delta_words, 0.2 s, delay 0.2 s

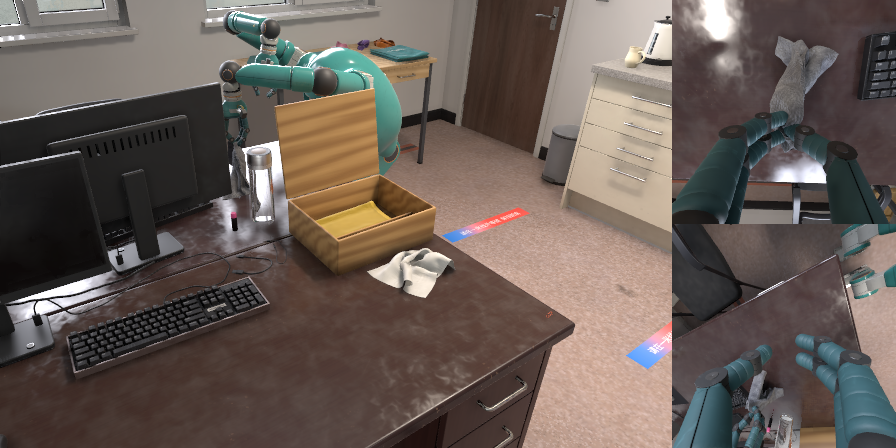R -277 569 1963, -16 98 -11, 96 18 19, 25, tips 0 -22 146, 12 21 147, -12 21 147. L -338 652 1663, -1 100 0, -83 -1 -56, 0, tips 0 8 145, 12 -3 146, -12 -3 147. Base. Camera 810, 0 51 86, 100 -1 0

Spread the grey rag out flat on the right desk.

R right 0 close 1t500501500i500500500m500499500 L up 12 away 16 tipaway 0t500485493i500512494m500513494
